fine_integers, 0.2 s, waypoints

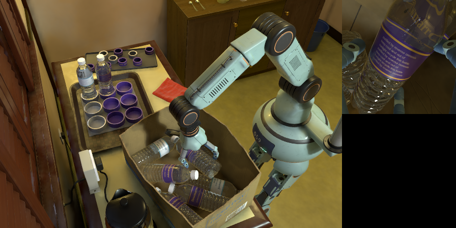R 461 63 83, -25 3 -97, -93 -29 23, 106, tips 0 -61 147, 53 31 147, -53 31 147. Base. Camera 835 645 1021, -28 -62 -73, -91 41 0
46083,6262,8275,24057,-17872,-3315,10644,0,-6129,14676,5277,3065,14698,-5303,3084,14665,0,0,0

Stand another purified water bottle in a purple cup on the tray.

46076,6264,8283,24070,-17878,-3300,10345,0,-5489,14676,4838,2825,14697,-4865,2795,14664,2,6,0
